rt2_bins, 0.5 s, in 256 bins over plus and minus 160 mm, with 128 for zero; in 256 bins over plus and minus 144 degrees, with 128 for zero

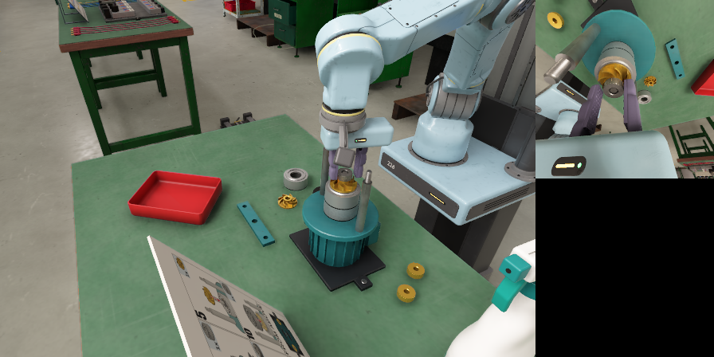R 591 221 1019, -1 0 -100, 94 -34 -1, 31. Camera 901 626 1364, -33 -74 -58, -90 43 -2

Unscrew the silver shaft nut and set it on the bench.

0 119 121 128 128 128 73 147
